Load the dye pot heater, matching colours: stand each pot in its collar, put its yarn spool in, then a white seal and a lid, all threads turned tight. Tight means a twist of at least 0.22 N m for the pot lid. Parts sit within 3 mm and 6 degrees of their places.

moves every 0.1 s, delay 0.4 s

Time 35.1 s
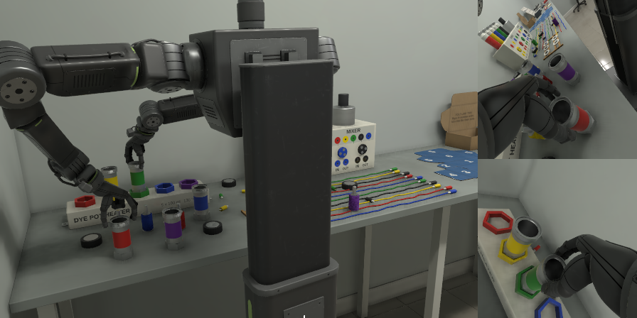C516 R408590570499600499427500568045t513510604i520567606m505567605r491536547l482535543e500535570 L415606490500600500420500440063t513499605i520423606m505423606r492466556l482467550e397507429

hold
Rt501520497 Li500499500
R502499499t500510499i500495499m500495499 Lt500495500i500505500m500506500
Rt500499500i500501500m500500501 Lt500489500i500511500m500511500
Rm500501500 Lt500489500m500512500
Rt500499500i500502500m500502500 Lt500489500i500510500m500511500
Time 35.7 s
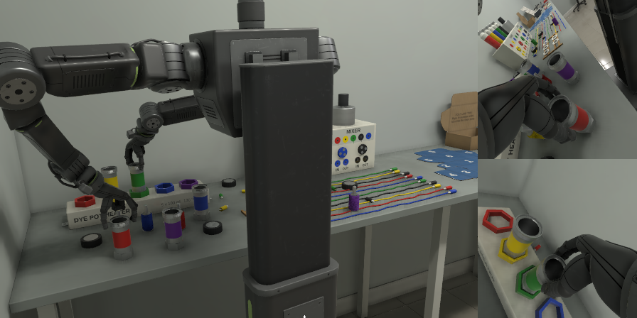C516 R408591570499600499427500568045t513510604i520567606m505567605r491536547l482535543e500536569 L415606490500600500420500440063t513499605i520423606m505423606r492466556l482467550e397507430

Rt500499500i500502500m500502499 Lt500498500i500500499m500502499
Rt500497500i500503500m500503500 Lt501490499i499503499m500505498r500500498l500500498
Rt500493500i500508500m500508500r500499503l501498502 Lt501482497i499506499m500508497
Rt500495500l500499504 Lt501481497i499509499m500510497r500500497l501500498
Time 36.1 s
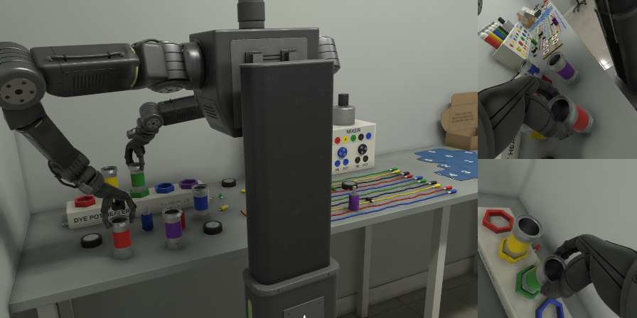C516 R408591570499600499427500568049t513507605i520569606m505569606r491536547l482535543e500536570 L415606491500600500420500440046t512492605i520432606m505433606r492466556l482467550e397507430

Rr501498504 Lt501480497i499511499m500512497l501499498
Rr500499504l500500502 Li499512499m500513497r500500498
R502494499r500499504l500500501 L502494500r500500498l500500498
R502486498r500500504l500500501 L501487500i499511499r500500498l500500498
R505479494501497500500r500500502l500500501 L499478504
